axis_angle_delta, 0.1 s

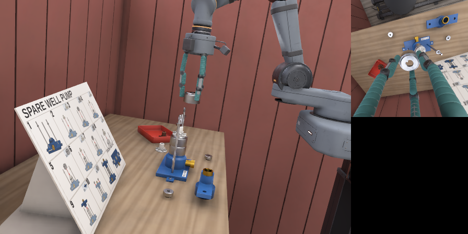R 530 4 260, -1 0 -100, -49 87 0, 56. Base. Camera 461 1018 410, 11 -97 -23, -98 -14 13

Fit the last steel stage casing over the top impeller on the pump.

position: 1.6 3.8 -1.4; rotation: 0.52 -0.80 0.29 0.4; gripper: 5.2
